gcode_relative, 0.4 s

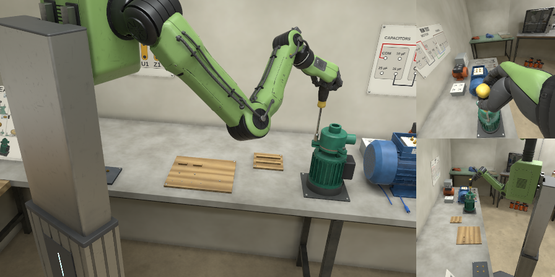R 603 -396 388, 60 12 -79, 20 -98 0, 28, tips 14 25 124, 25 68 125, 6 67 125, -10 44 56. Base. Camera -530 -760 767, 72 52 -46, 60 -80 2

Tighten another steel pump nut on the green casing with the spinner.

G91 G1 X3.5 Y0.2 Z-1.4 A-2.8 B22.0 C11.3 S32.5
M100 (thumb) 0.6 -2.7 0.1
M100 (index) 0.0 1.4 0.1
M100 (middle) 0.0 2.1 0.4
